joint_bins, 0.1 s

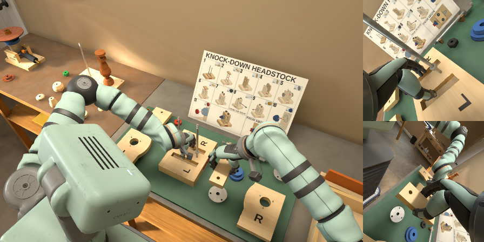R joints 75 68 -43 115 140 -87 -1, 409 -127 223, 0 0 -100, -1 100 0, 37, tips 12 15 104, 20 65 105, 5 65 106. L joints 107 43 -104 110 77 -75 125, 512 52 73, 0 0 -100, -100 0 0, 49, tips 13 -8 104, 20 -70 105, 5 -70 105. Torso joints 240. Base. Camera -19 -259 908, 57 36 -74, 50 -87 -3

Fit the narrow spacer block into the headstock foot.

128 128 128 128 128 128 128 71 128 128 128 128 128 128 128 128 128 125 127 128 126 125 129 128 158 128 128 128 128 128 128 128 128 128 128 128 128 128
